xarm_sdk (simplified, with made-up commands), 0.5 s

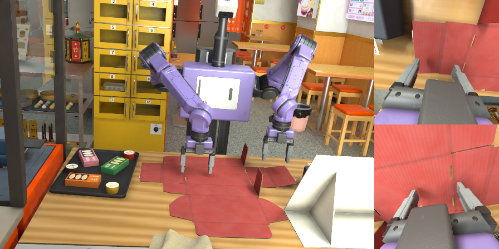R 539 -103 29, 0 0 -100, 4 -100 0, 94. L 505 201 77, 0 0 -100, -6 -100 0, 79. Base. Camera 1853 -228 650, -95 6 -32, 3 100 8
right.set_servo_cartesian([538.7, -102.6, 28.7, 179.7, 0.1, 2.1])
right.set_gripper_position(850)
left.set_servo_cartesian([505.4, 201.5, 77.5, 179.8, -0.2, -3.7])
left.set_gripper_position(715)
base.move(0.0, 0.0, 0.0)

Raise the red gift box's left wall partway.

right.set_servo_cartesian([528.4, -86.8, 4.0, 179.9, 0.2, 2.1])
right.set_gripper_position(846)
left.set_servo_cartesian([501.6, 282.7, 46.1, 175.9, -0.1, 2.3])
left.set_gripper_position(0)
base.move(-0.1, 0.0, 0.0)
